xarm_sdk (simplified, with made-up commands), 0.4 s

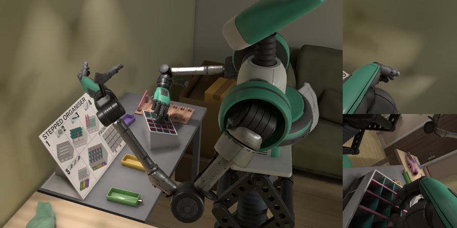R 420 -326 887, 26 35 -90, -39 89 24, 14, tips 15 33 124, 24 62 125, 6 62 125, -10 40 66, -22 40 59. L 500 75 1333, -4 -98 17, -99 7 13, 96, tips 15 12 123, 21 -106 124, 4 -106 125, -13 -107 122, -28 -104 102. Base. Camera 40 1158 1920, 18 -82 -55, -98 -22 1
right.set_servo_cartesian([419.8, -326.5, 886.6, 165.3, 21.5, -161.6])
right.set_gripper_position(121)
right.move_thumb(14.5, 33.3, 123.9)
right.move_index(23.9, 62.1, 125.3)
right.move_middle(6.0, 61.9, 125.1)
right.move_ring(-9.7, 40.4, 65.7)
right.move_little(-21.8, 39.5, 59.2)
left.set_servo_cartesian([499.9, 74.9, 1333.2, 36.5, -77.5, 50.4])
left.set_gripper_position(850)
left.move_thumb(15.0, 12.0, 123.1)
left.move_index(21.1, -105.6, 124.2)
left.move_middle(4.0, -106.2, 125.3)
left.move_ring(-12.6, -106.9, 121.5)
left.move_little(-28.1, -104.4, 102.2)
base.move(0.0, 0.0, 0.0)

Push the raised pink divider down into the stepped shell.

right.set_servo_cartesian([420.0, -325.8, 879.0, 165.4, 21.4, -161.6])
right.set_gripper_position(153)
right.move_thumb(15.7, 30.0, 125.0)
right.move_index(23.9, 62.5, 125.4)
right.move_middle(6.0, 61.7, 125.1)
right.move_ring(-9.7, 40.4, 65.5)
right.move_little(-21.6, 39.6, 59.2)
left.set_servo_cartesian([500.4, 74.9, 1333.0, 36.5, -77.5, 50.3])
